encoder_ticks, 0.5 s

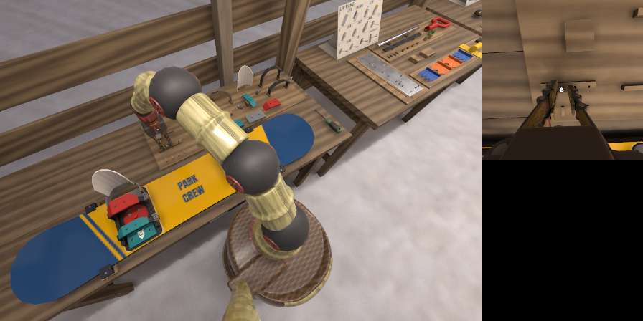R joints -12 35 29 70 0 46 17, 700 141 33, 1 0 -100, -9 -100 0, 22. Torso joints 222. Base. Camera 33 155 867, 38 -28 -88, -59 -81 1
1913,2445,2378,2839,2046,2567,2242,22,222,0,0,2048

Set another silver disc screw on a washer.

1913,2445,2378,2839,2046,2568,2243,0,222,0,0,2048
